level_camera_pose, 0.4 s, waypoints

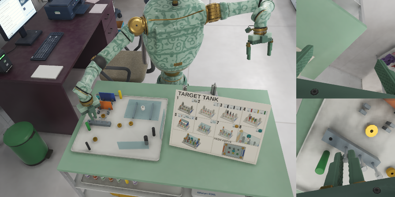R -384 987 806, 1 100 -2, 81 0 59, 11. L 549 825 1053, 8 92 -38, 98 0 21, 110. Base. Camera 1056, -6 73 68, 100 8 0
R404747451501600498581500559011 L637706513508592462598500521110 B500500500

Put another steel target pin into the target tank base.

R404737452501600498581500559000
